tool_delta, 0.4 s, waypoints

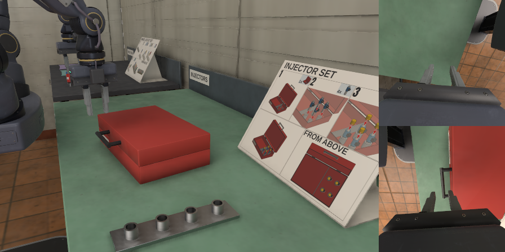R -249 224 791, 1 100 0, 86 -1 52, 32. L -499 200 1328, 0 100 0, -85 0 -53, 41. Base. Camera 382, 0 33 94, 100 1 0

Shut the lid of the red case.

R500495451500500500500 L500500500 B500500500
